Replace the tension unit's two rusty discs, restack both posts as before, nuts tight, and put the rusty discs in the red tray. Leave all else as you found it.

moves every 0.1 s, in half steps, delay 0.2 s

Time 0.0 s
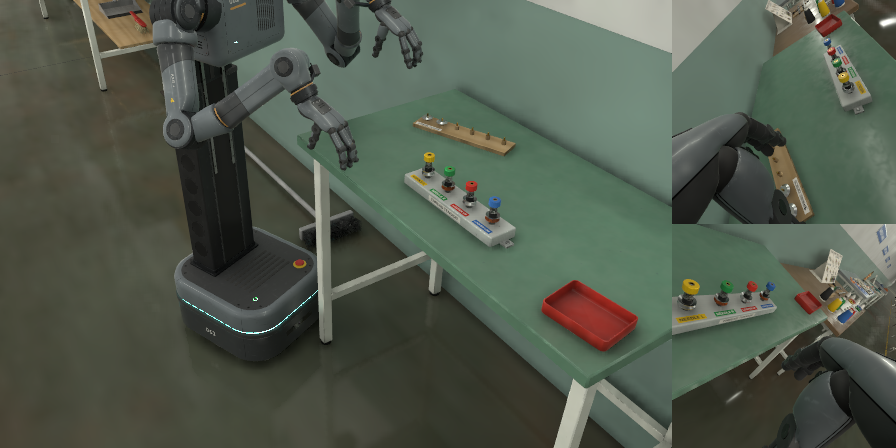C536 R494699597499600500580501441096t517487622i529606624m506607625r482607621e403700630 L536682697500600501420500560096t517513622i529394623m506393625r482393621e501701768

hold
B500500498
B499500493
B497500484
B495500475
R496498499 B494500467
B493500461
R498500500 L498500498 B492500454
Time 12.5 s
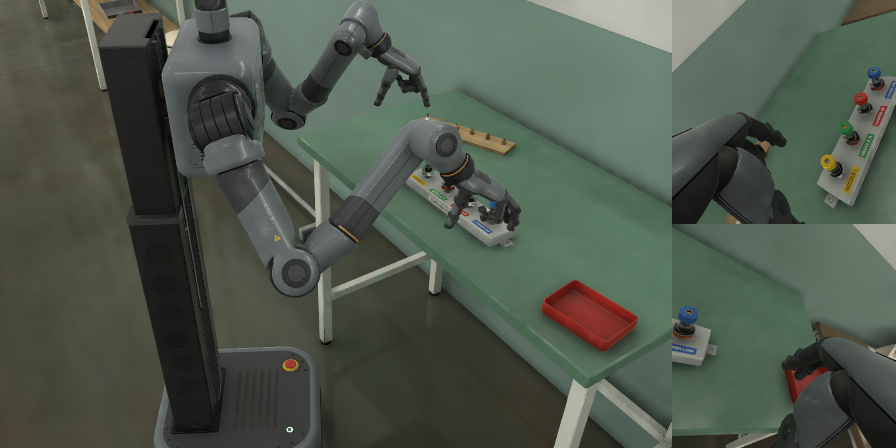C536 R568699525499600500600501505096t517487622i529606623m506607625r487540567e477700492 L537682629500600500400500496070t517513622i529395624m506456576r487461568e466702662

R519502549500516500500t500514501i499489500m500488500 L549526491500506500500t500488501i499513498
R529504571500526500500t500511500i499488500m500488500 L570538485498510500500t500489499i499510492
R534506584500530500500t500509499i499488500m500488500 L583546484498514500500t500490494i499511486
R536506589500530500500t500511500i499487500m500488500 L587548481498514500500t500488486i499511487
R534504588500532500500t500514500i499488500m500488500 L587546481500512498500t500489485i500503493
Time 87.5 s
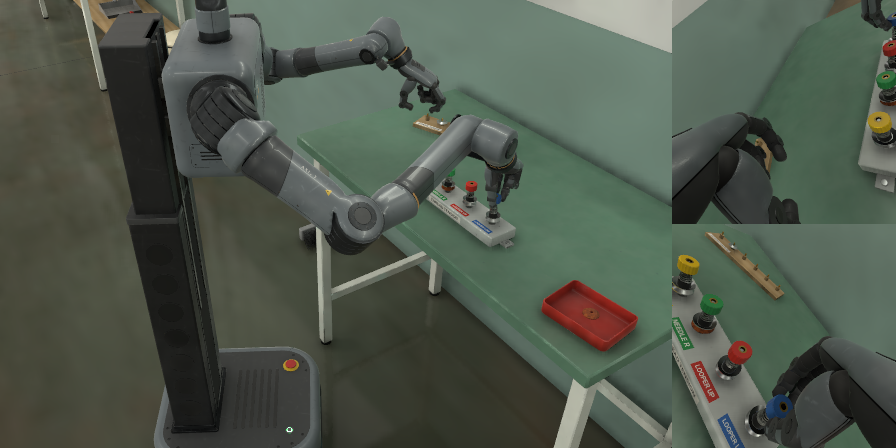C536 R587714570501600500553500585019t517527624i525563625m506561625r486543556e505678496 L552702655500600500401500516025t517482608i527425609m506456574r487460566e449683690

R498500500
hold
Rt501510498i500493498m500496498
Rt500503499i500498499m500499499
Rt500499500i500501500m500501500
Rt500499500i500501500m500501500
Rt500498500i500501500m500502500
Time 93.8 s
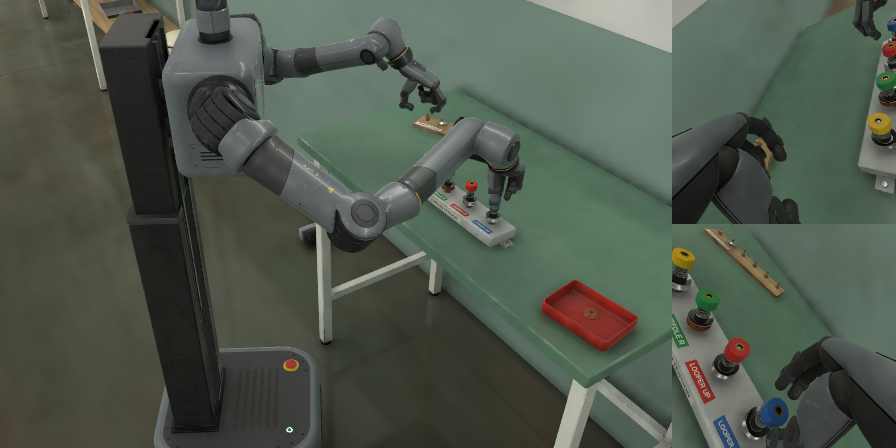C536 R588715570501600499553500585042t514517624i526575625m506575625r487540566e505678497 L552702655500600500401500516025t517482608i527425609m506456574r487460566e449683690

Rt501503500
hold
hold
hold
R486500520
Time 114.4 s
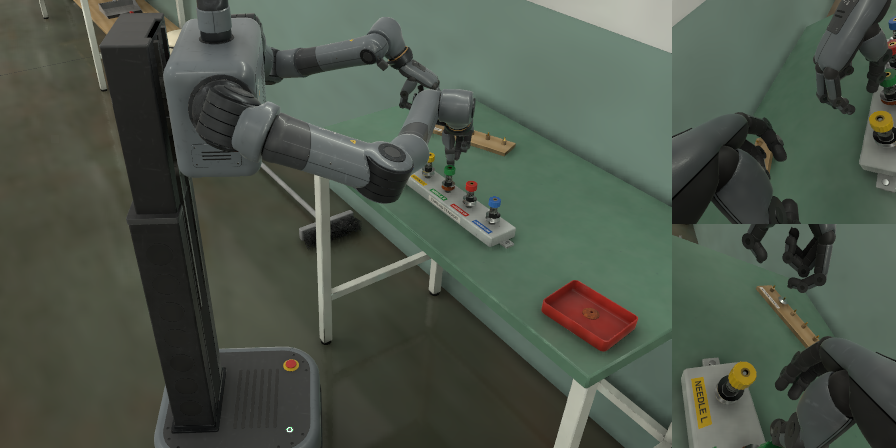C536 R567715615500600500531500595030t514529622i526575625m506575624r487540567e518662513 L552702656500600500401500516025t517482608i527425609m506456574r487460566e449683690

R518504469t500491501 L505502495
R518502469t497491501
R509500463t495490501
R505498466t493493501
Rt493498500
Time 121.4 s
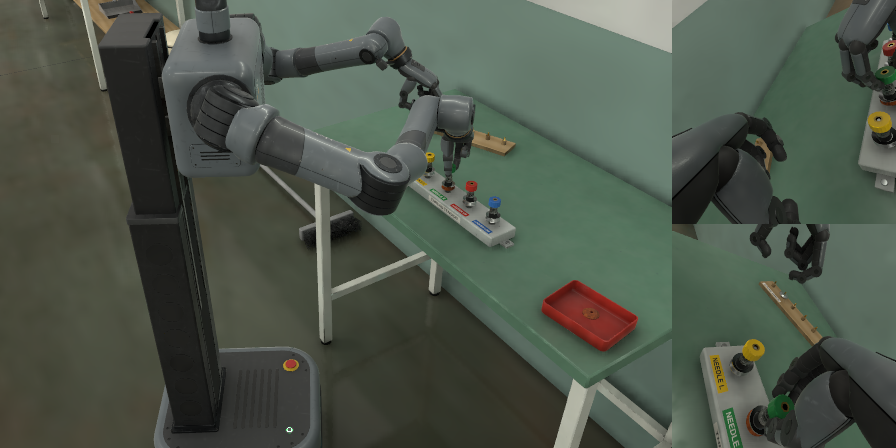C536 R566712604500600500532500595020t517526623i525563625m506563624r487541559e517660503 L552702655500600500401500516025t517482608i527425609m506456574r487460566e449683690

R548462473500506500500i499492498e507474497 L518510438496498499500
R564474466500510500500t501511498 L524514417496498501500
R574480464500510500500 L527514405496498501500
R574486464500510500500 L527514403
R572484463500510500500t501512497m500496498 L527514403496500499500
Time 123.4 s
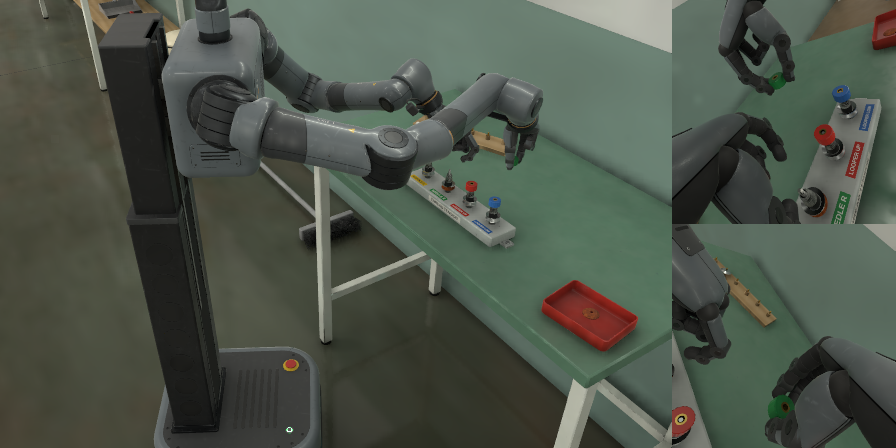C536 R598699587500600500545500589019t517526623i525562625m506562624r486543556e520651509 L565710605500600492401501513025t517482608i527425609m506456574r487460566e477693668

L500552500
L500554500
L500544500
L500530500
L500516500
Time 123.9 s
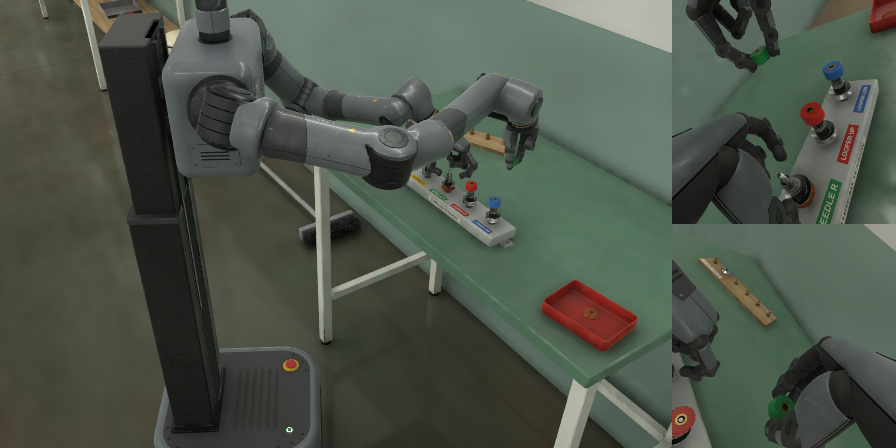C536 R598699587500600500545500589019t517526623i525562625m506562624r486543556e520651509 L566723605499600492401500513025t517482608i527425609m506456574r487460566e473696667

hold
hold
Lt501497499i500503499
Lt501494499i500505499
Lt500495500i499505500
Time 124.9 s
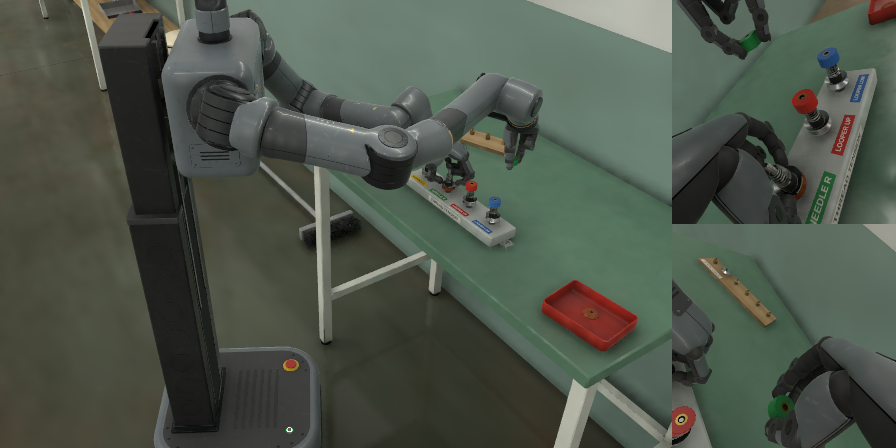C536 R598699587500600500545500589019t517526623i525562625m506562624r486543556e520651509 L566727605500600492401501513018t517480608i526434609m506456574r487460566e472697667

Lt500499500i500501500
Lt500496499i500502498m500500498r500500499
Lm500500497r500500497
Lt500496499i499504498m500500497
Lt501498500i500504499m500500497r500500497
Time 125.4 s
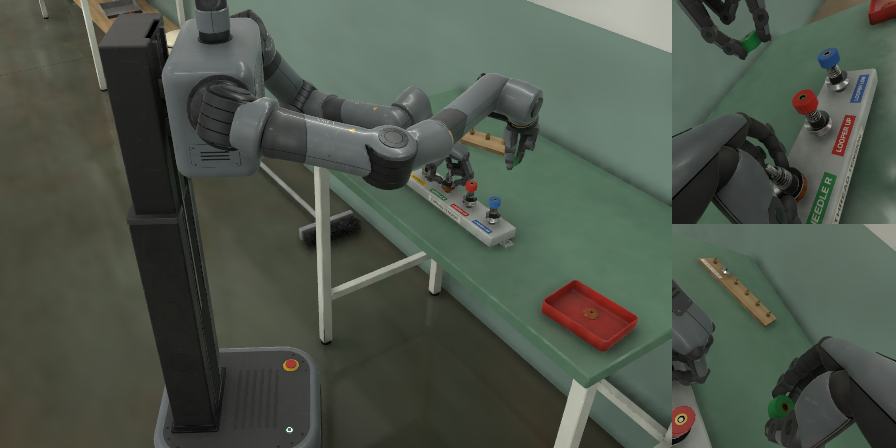C536 R598699587500600500545500589019t517526623i525562625m506562624r486543556e520651509 L566727605500600492401501513016t517479607i526436609m506456573r487460565e472697667

Lt501500500i500503499m500500497r500500497
Lm500500497r500499498
Lt500499500i500504499r500499498
L500492500i500504499m500500498
L500480500t500498499r500499498
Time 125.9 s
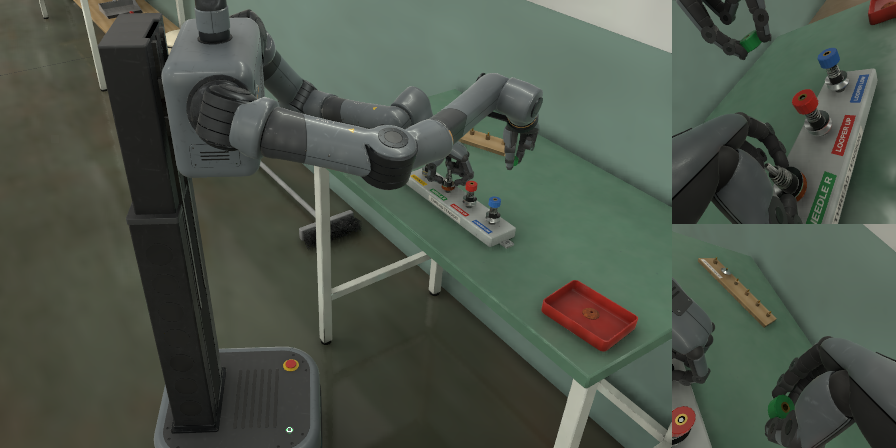C536 R598699587500600500545500589019t517526623i525562625m506562624r486543556e520651509 L566727605500600492401501513016t518478607i526436609m506456568r487459561e472697667

L500470500m500499498
L500464498t500499499i500503499m500499500
L498462498m500500501r500500501
L498464500
L500464500m500501501r500500502
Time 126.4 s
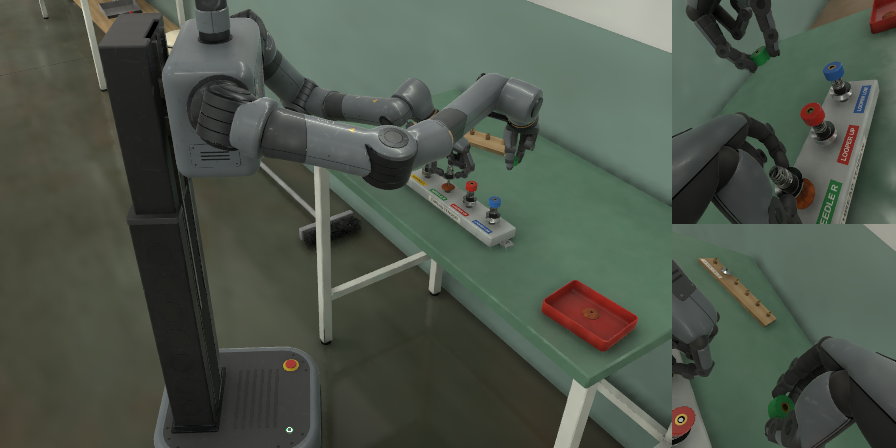C536 R598699587500600500545500589019t517526623i525562625m506562624r486543556e520651509 L566720605500600492401501513016t517478608i526436609m506455567r487458559e474695667

L500464500
L501464504
L506466513
L515472529500496500500
L522480545498494500500
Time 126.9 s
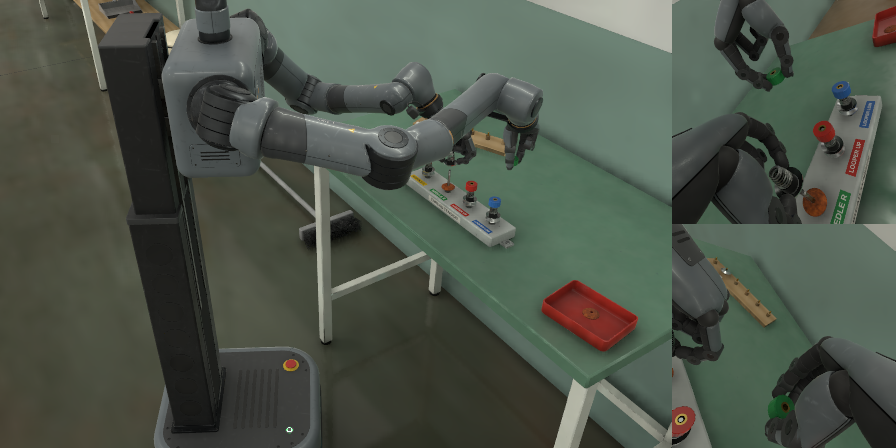C536 R598699587500600500545500589019t517526623i525562625m506562624r486543556e520651509 L566711606500600492401501513015t517478608i526436609m506456568r487458561e477694667

L530490563498490500500
L536498574500488500500
L542500586500488500500
Rt503514497i499490497m500496499 L547500593500488500500e504478523
L547504593500486500500e506478522
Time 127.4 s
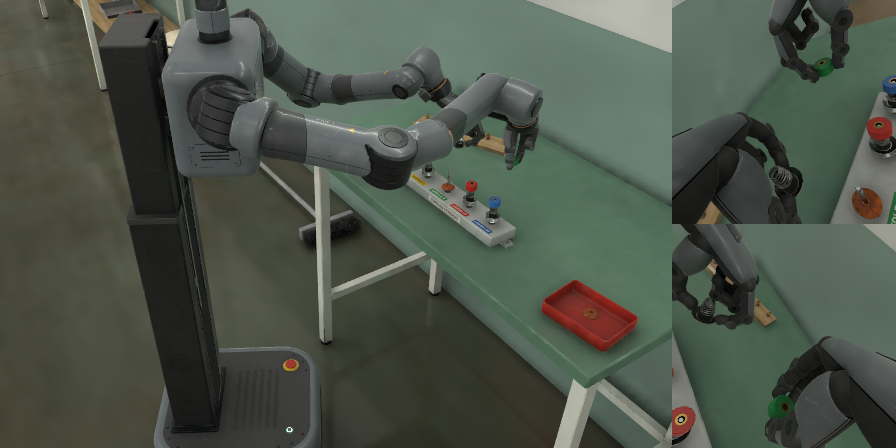C536 R598699587500600500545500589019t517526623i525562625m506562624r486543556e520651509 L574708621500600492400501505015t517478608i526436609m506456568r487458561e477691671

L549510595500486500500
L547516595500486498500
L547520593500486498500i500504498r500500499
L547524593500486498500t501498499m500499499
L545526590500486500500r500500498
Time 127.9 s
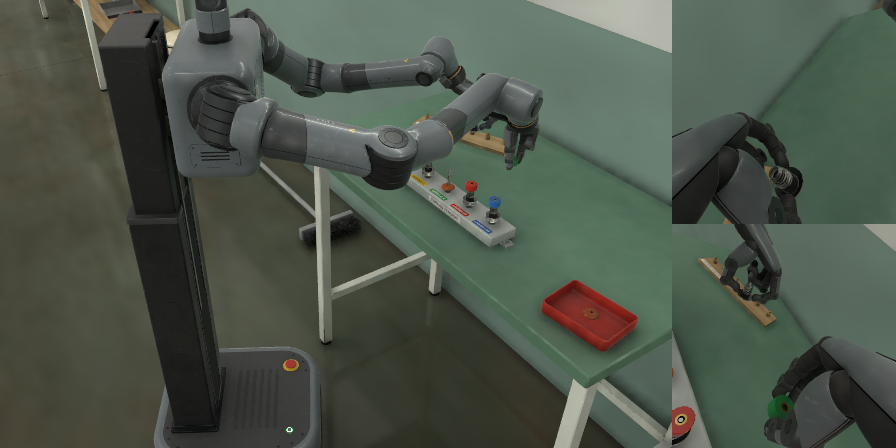C536 R598699587500600500545500589019t517526624i525562625m506562625r486543556e520651509 L587711647501600492400500492015t517478608i526436609m506456568r487458561e479685675

L543528590500486500500m500499498
L544526586500486498500
L538524575500488498500r500500499
L531520561500490498500
L522514541502494498500
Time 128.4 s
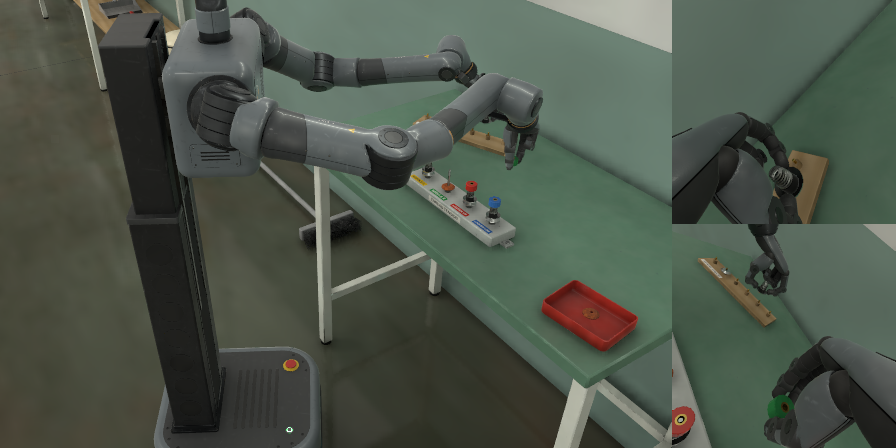C536 R598699587500600500545500589019t517526624i525562625m506562625r486543556e520651509 L600719673502600491402500479016t518478608i526436609m506455566r487458559e486680674

L515508525502496498500
L506504511
L501500504t500499499i500503499
Lt500500499m500501501r500500501
Lm500501502r500500502
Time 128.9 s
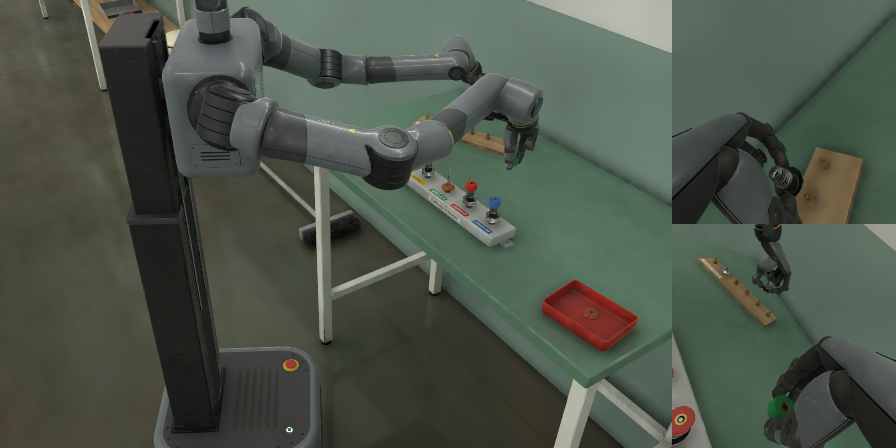C536 R598699587500600500545500589019t517526624i525562625m506562625r486543556e520651509 L604721680503600492403501476016t518478608i526436609m506455566r487458558e490678673

hold
hold
L500510500
Rt501514497 L500522500
L500532500502500500500
L500536500
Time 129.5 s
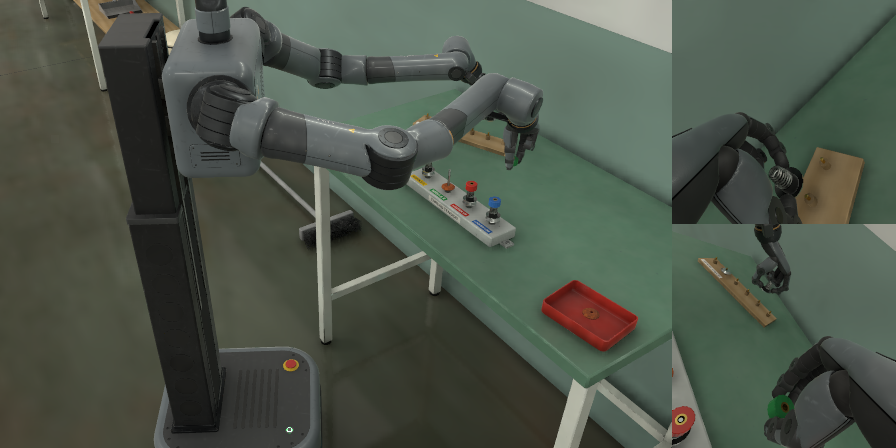C536 R598699587500600500545500589019t517526624i525562625m506562625r486543556e520651509 L604721680503600493403501476016t517479608i525436609m506456568r487458560e490678673

L500532498
L500526498
L500518500
L500514500
L500512500
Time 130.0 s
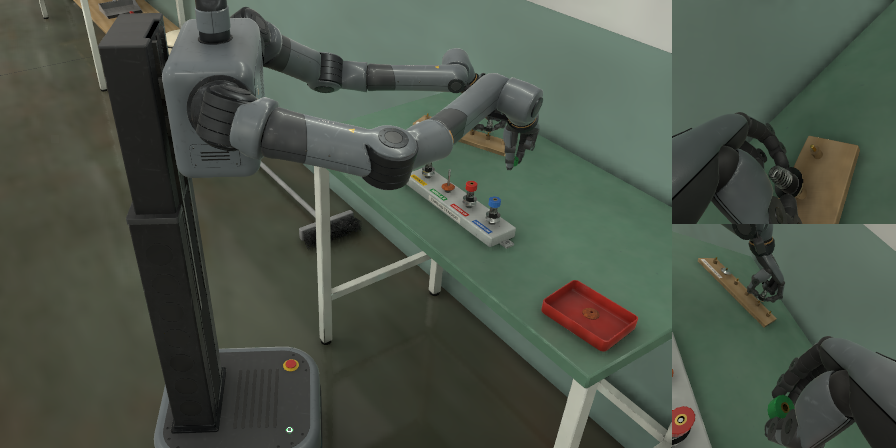C536 R598699587500600500545500589019t517526624i525562625m506562625r486543556e520651509 L604730680503600493403501476016t517479608i525436609m506456568r487458560e490680671

L500510500i500502499m500500501r500500501
L500506500i500501500r500500501
Lt500501500i500499500m500500499r500500499
Lt500502500i500498500m500500499r500500499
Lt500503500i500498500
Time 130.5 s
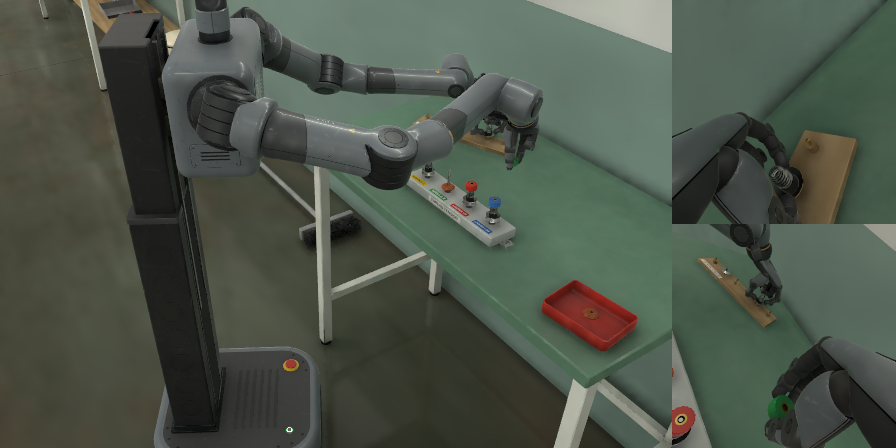C536 R598699587500600500545500589019t517526624i525562625m506562625r486543556e520651509 L604733680503600493403501476016t517479607i525436609m506456568r487458561e490681670

Lt500503500i500497500
Lt500505501i501491500m500500503r500501503
Lt500502500m500500505r500501505
Lt500499500m500500506r500501505
hold
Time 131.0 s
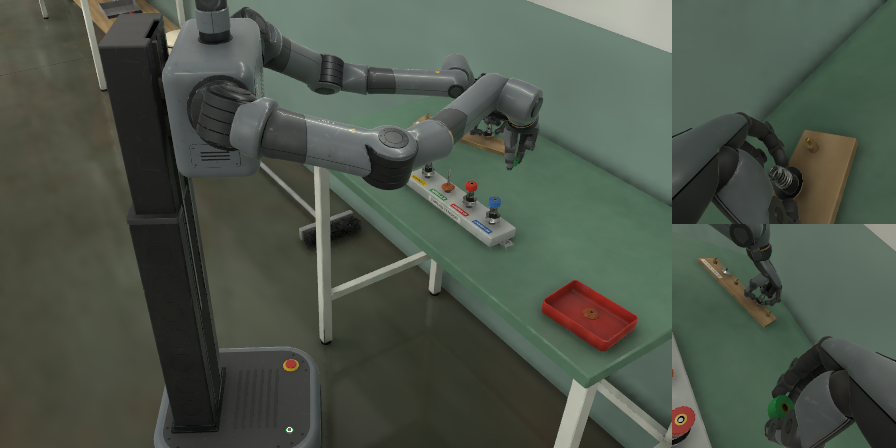C536 R598699587500600500545500589019t517526624i525562625m506562625r486543556e520651509 L604733680503600493403501476025t517484608i526429610m506456569r487459562e490681670

Lr500500502
Lm500500501
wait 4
L498500500
hold
L498498502
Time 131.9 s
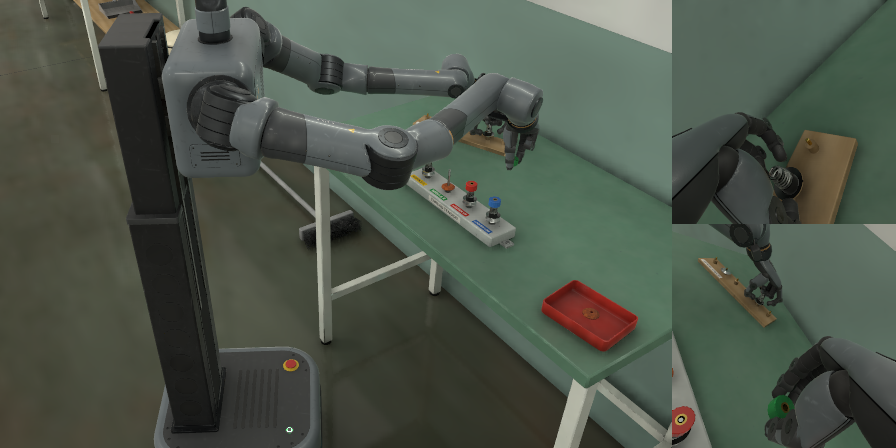C536 R598699587500600500545500589019t517526624i525562625m506562625r486543556e520651509 L604733680503600493403501476024t517482608i526425609m506456575r487459566e490681670

hold
hold
L500484500
L500466500
L498450498
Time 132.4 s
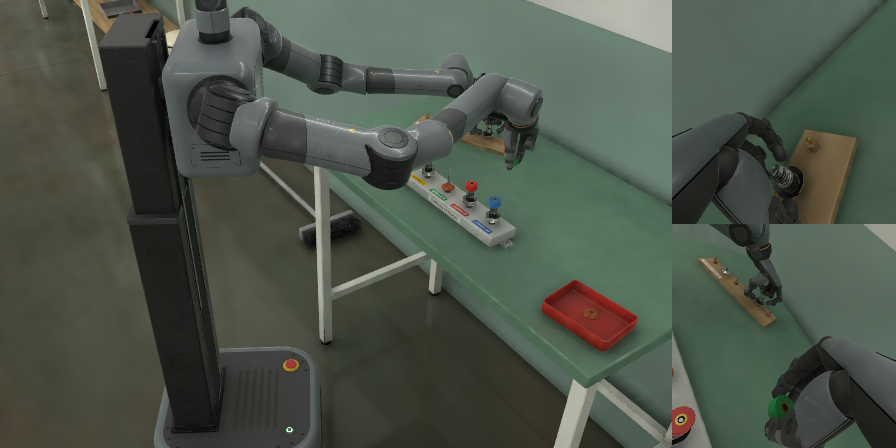C536 R598699587500600500545500589019t517526624i525562625m506562625r486543556e520651509 L604733680503600493403501476024t517482608i526425609m506456575r487459566e490681670

L495442493
L487438475500502500500
L476440455500504500500e479498522
L464454432500510500500
L453470415500514502500
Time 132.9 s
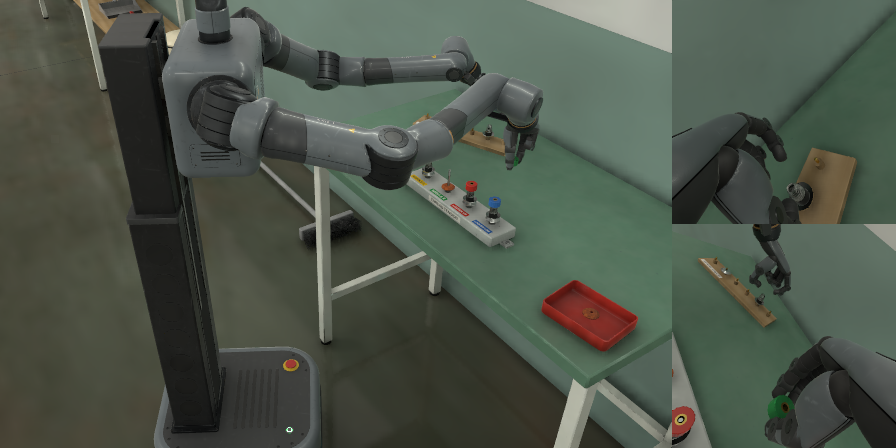C536 R598699587499600500545500589019t517526624i525562625m506562625r486543556e520651509 L602718676503600493403502477024t517482608i526425609m506456575r487459566e488679673

L451478407500516502500
L451480407500516502500
L451482405500514502500
L451484405500514502500
L451486405500514502500
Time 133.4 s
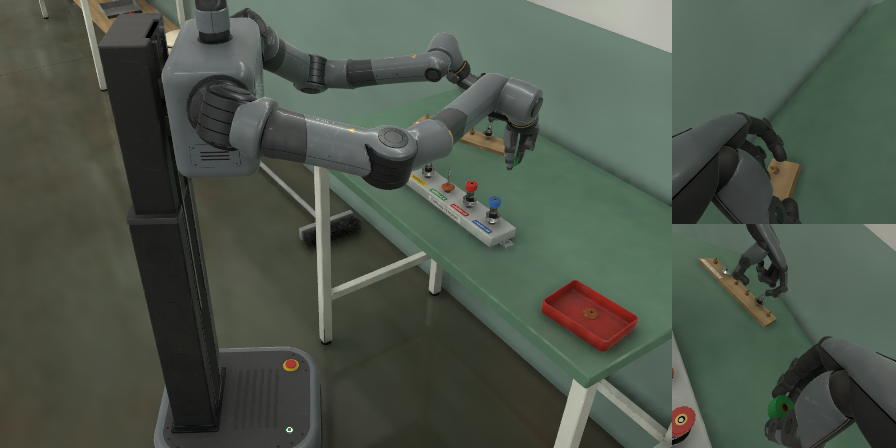C536 R598699587499600500545500589019t517526624i525562625m506562625r486543556e520651509 L590710653502600493401501489024t517482608i526425609m506456575r487459566e481683676

L451486405498514502500
L450488404498514502500
L451488405500514502500
L451488405500514500500
L453490407500514500500
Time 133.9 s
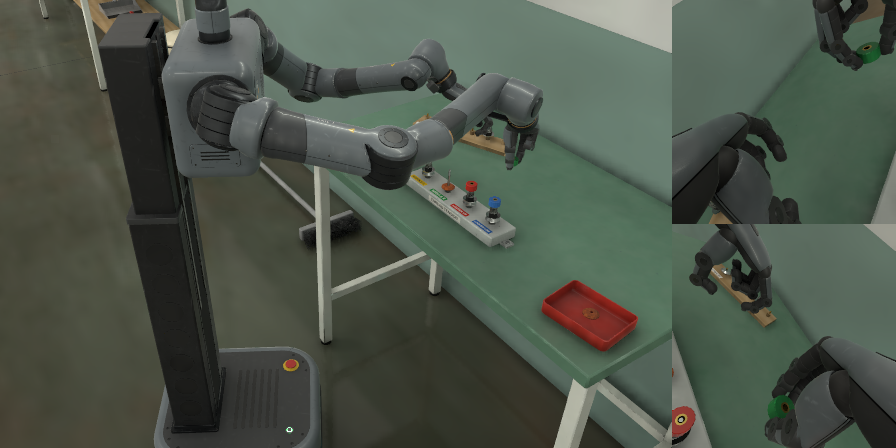C536 R598699587500600500545500589019t517526624i525562625m506562625r486543556e520651509 L575706625500600492400501503024t517482608i526425609m506456575r487459566e477689673

L459498421500514502500
L468508437500510502500
L481530460
L492554480500502500500
L497566493e477512502
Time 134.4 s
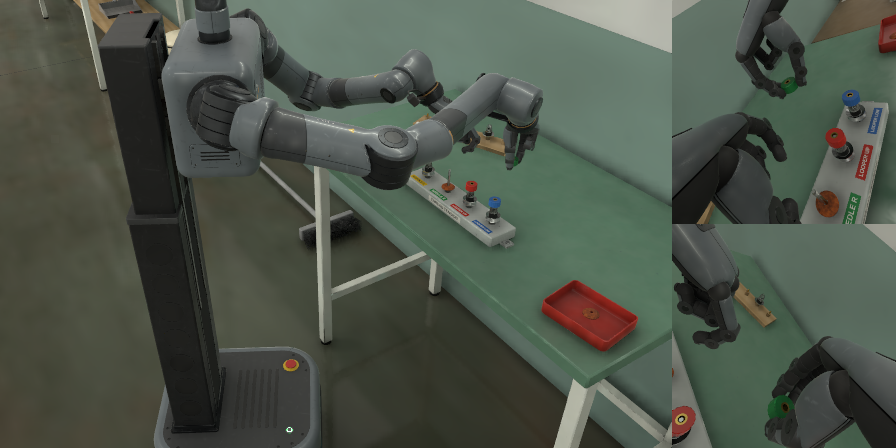C536 R598699587500600500545500589019t517526624i525562625m506562625r486543556e520651509 L566706606500600492401501512024t517482608i526425609m506456575r487459566e478692668

L498568500
L500568502
L500564500
L500548500
L500528500
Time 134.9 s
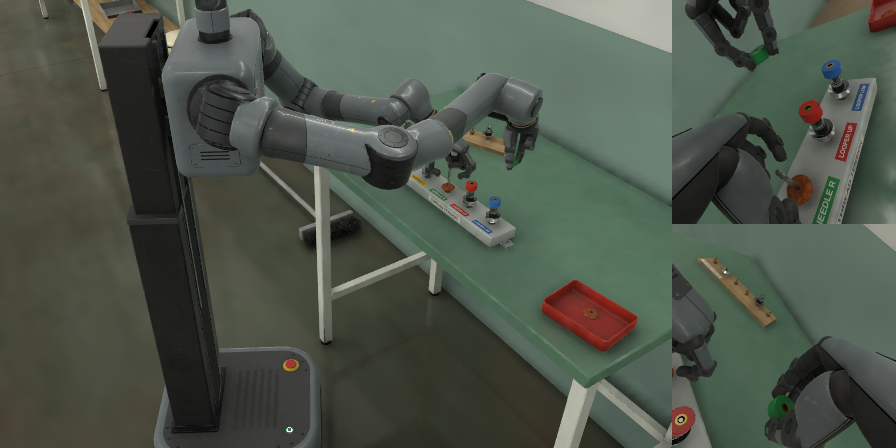C536 R598699587500600500545500589019t517526624i525562625m506562625r486543556e520651509 L565724605499600493401500513024t517482608i526425609m506456575r487459566e473695668

L500512500
hold
hold
Lt500497500i500503500
Lt500495500i499506500
hold
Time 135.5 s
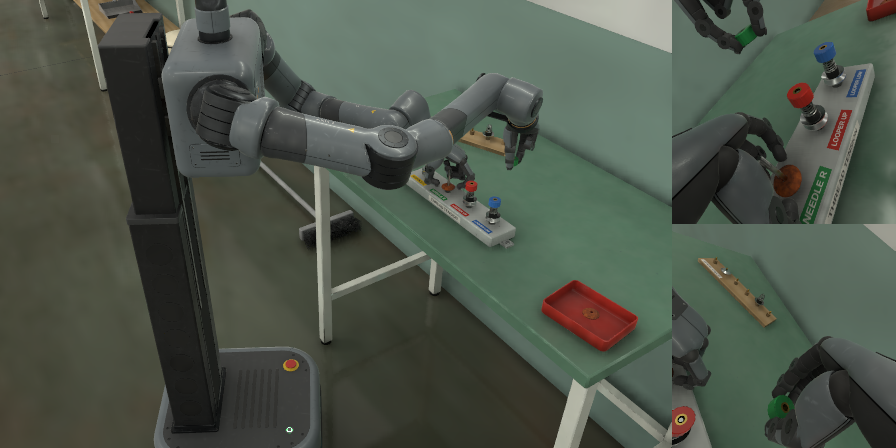C536 R598699587500600500545500589019t517526624i525562625m506562625r486543556e520651509 L565729605500600492401501513024t517482608i526426609m506456575r487459566e471697667

Rt503514497m500497499 Lt500497500i500506500
Lt500498500i500506500
Lt500498500i500506500
Lt500497500i500501499
Lt500500499i500503498
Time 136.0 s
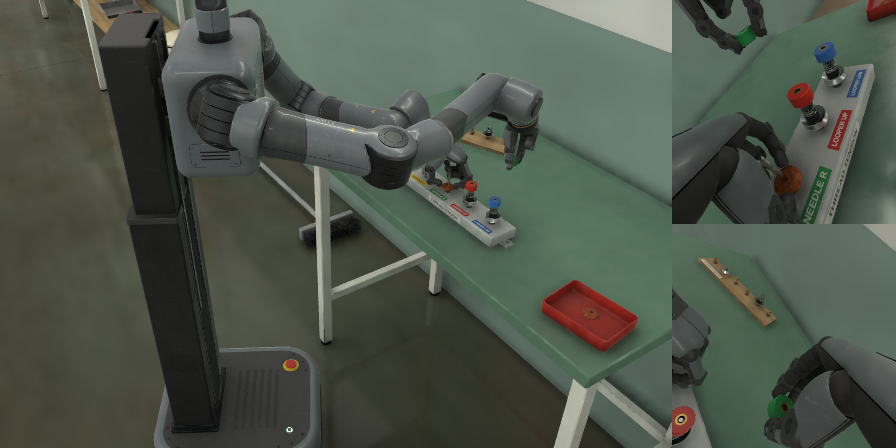C536 R598699587500600500545500589019t517526624i525562625m506562625r486543556e520651509 L565729605500600492401501513015t517477608i526434610m506456575r487459566e471697667

Lt500498499i499505497m500500497r500500497
hold
Li499506498m500500497r500500497
Lt500498499m500500497r500500497
Lm500500497r500500497
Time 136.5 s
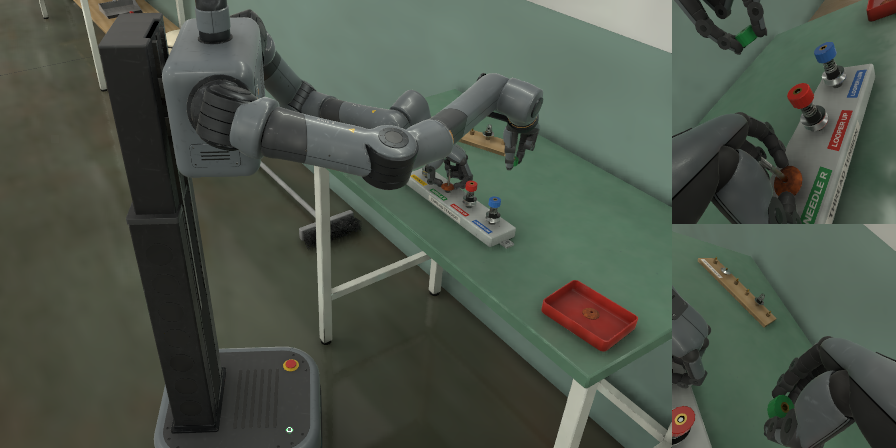C536 R598699587500600500545500589019t517527624i525562625m506562625r486543556e520651509 L565729605500600492401501513014t517476608i526434610m506456572r487459564e471697667

hold
Lm500500497r500500497
hold
L502502500
L504498501t501498499m500499498r500499499
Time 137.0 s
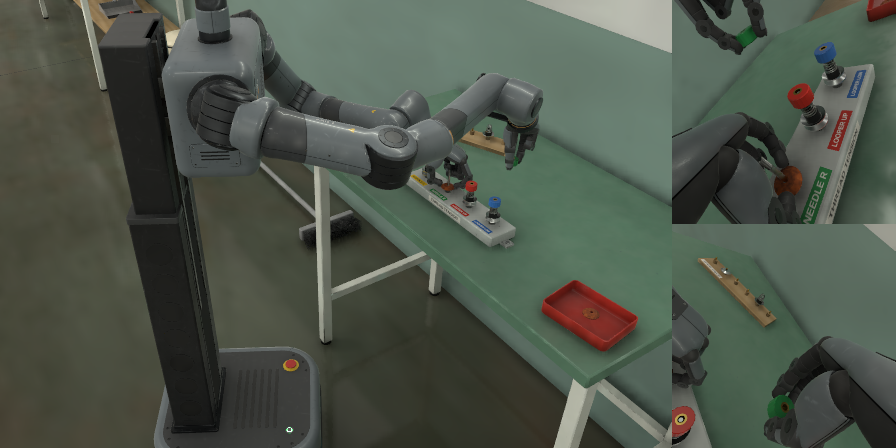C536 R598699587500600500545500589019t517527624i525562625m506562625r486543556e520651509 L565729605500600492401501513014t517476608i526434610m506456567r487459559e471697667

L502484500
L502468500
L500456500
L500450500
Rt501514496 L498448498
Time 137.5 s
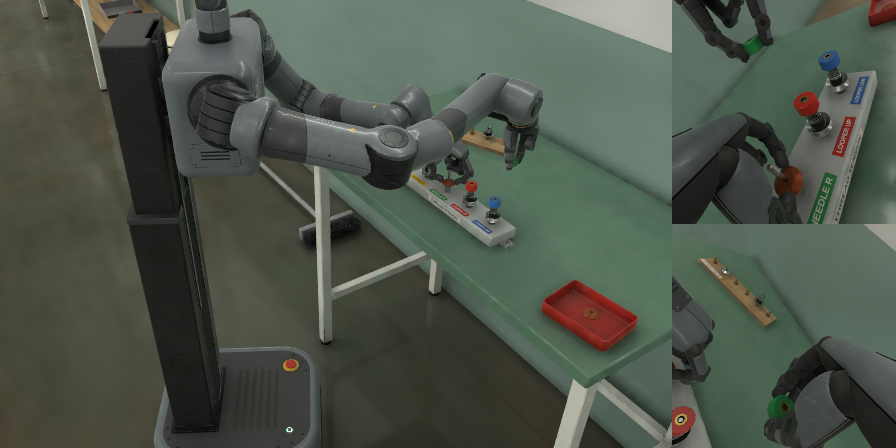C536 R598699587500600500545500589019t517527624i525562625m506562625r486543556e520651509 L565723605500600492401501513014t518476608i526434610m506455565r487458558e473696667

L500450498
L512448502
L526448505500502500500
L551456508504506499500
L575468513511510498500
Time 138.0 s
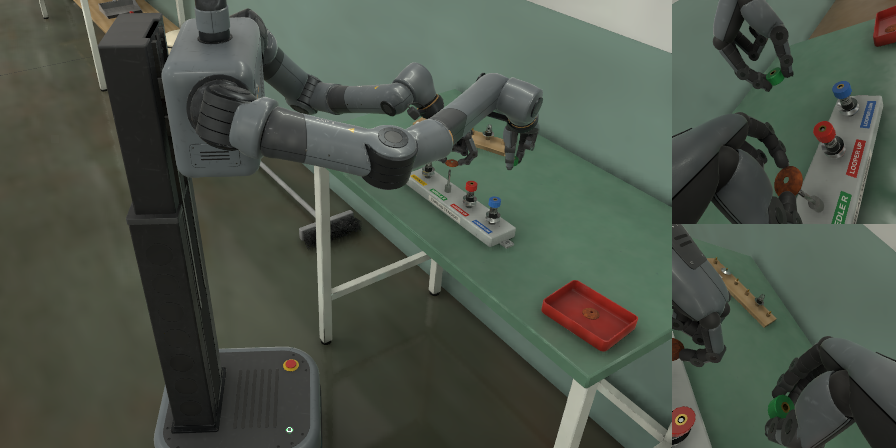C536 R598699587500600500545500589019t517527624i525562625m506562625r486543556e520651509 L567711605500600492401501513014t518476608i526434610m506455565r487458558e477693667

L591476516515510499500
L597480517515510499500
L599482517513510496500
L599482517511510494500
L597484517511510496500
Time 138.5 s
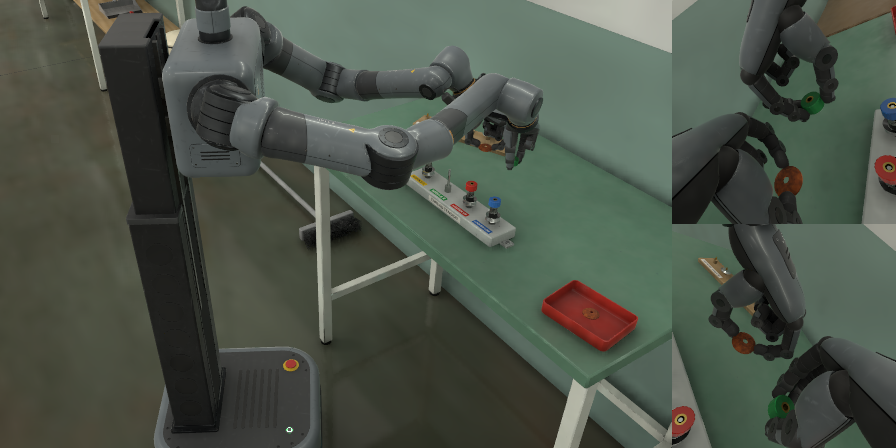C536 R598699587500600500545500589019t516527624i525562625m506562625r486543556e520651509 L589704610500600503402500521014t518476608i526434610m506455565r487458558e493683663

L593484516511510496500
L573488512511508496500
L549492508507506495500
L526496505503502496500
hold
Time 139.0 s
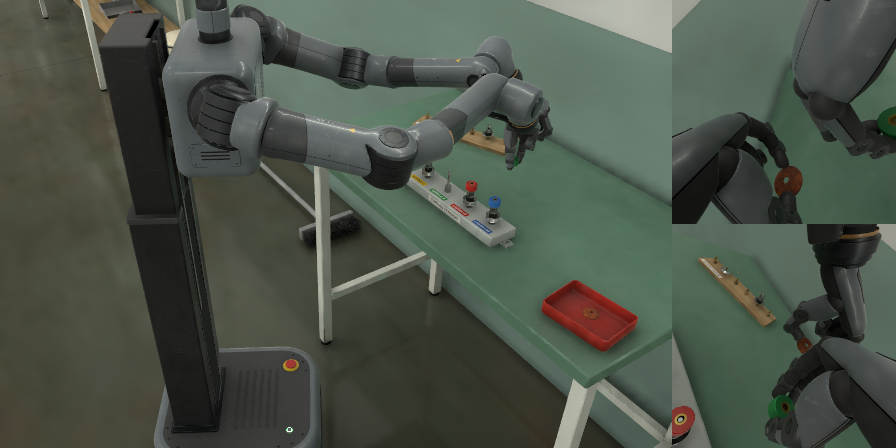C536 R598699587500600500545500589019t516527624i525562625m506562625r486543556e520651509 L613700614503599513404499530014t518476608i526434610m506455565r487458558e507669652

hold
hold
hold
hold
hold
L500500500
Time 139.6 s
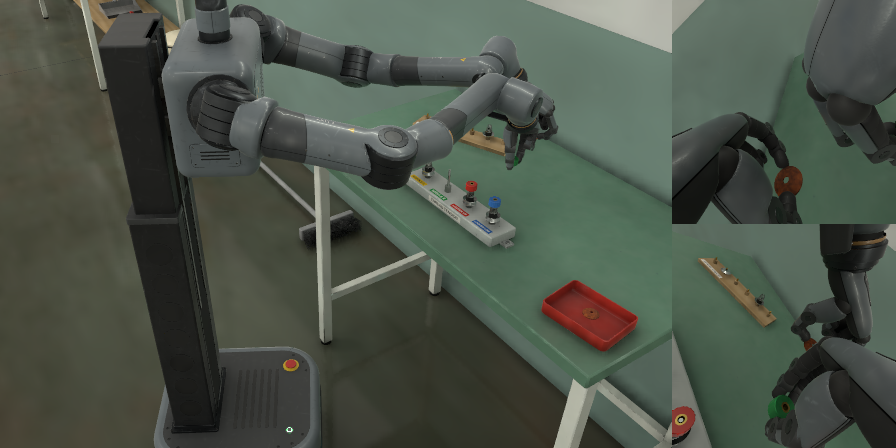C536 R598699587500600500545500589019t516527624i525562625m506562625r486543556e520651509 L615700615504599514405500530014t518476608i526434610m506455565r487458558e509667650

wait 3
B501500493
B503500481
R500500498 L501500496 B506500466
R501500494 B508500453
R502500492 L502502492 B510499442
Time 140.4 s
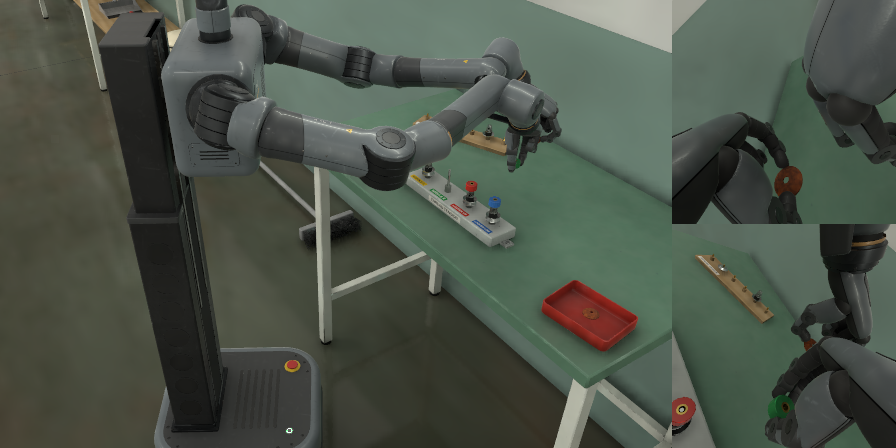C536 R599699582500600500547500588019t516527624i525562625m506562625r486543556e520651507 L616699609505599513406500533014t518476608i526434610m506455565r487458558e511667649

R501500494t503514497 L501500494502502500500 B511499433
L499498496 B512499428
R498500498 B513499425
B513499423
B513499424
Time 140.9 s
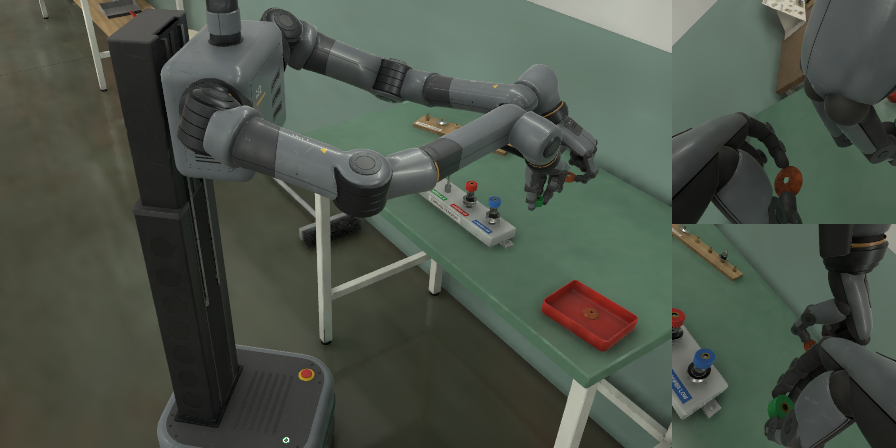C536 R602699541500600500566500575019t517527624i525562625m506562625r486543556e508651488 L625700563508599513416500555014t518476608i526434610m506455565r487458558e530667628

B513499428
B511499436
B509499445
R499496506 B508499456
L499498506 B506500468
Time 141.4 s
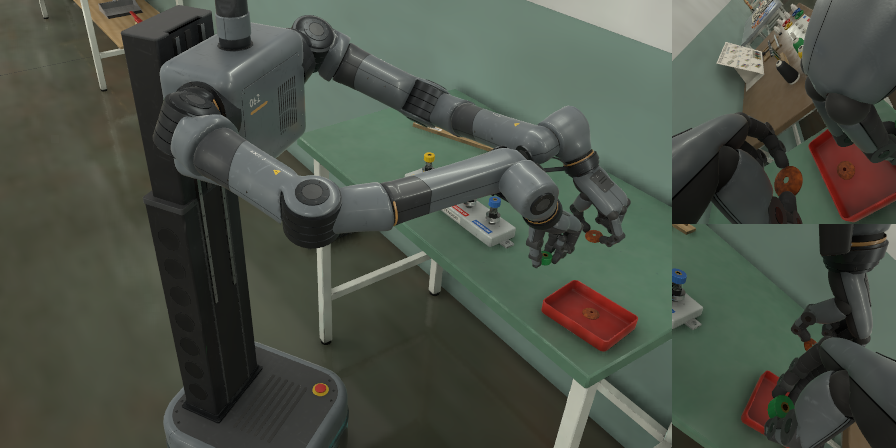C536 R593700494500600501584500555019t517527624i525562625m506562625r486543556e488651468 L621700509511599510433499575014t518476608i526434610m506455565r487458558e547667597

B504500482
R501500504 L503500507 B501500494
R501500506 L503498507498498500500
R501498504498500500500
R500498502
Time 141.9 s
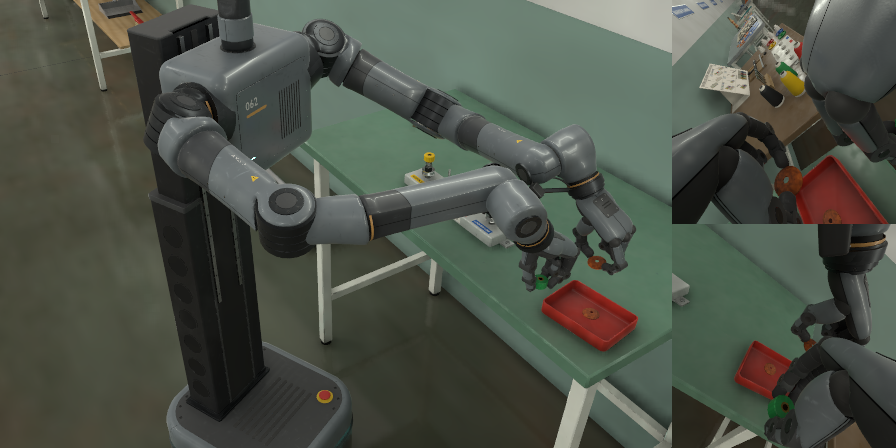C536 R588699481500600501588500547019t517527624i525562625m506562625r486543556e479651462 L617700494512599509440500580014t518476608i526434610m506455565r487458558e552667584

L498502498
hold
hold
Lt499497498r500499500
hold
